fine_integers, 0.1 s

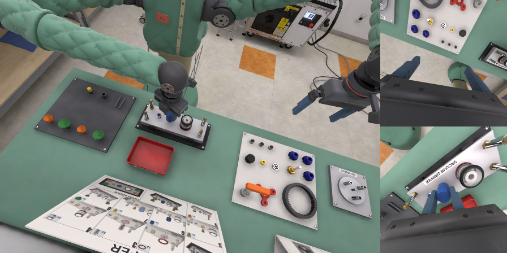R 676 97 84, 0 0 -100, 50 86 0, 31. L 688 532 273, 0 0 -100, 0 -100 0, 110. Base. Camera 1011 140 678, -45 6 -89, -14 98 13
67579,9674,8377,-8188,-30325,-74,3059,68794,53199,27275,31401,6,-24,11000,0,0,0

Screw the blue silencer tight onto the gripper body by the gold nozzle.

67539,9798,8441,-15044,-27582,-53,1909,68790,53202,27279,31410,5,-31,11000,1,2,2
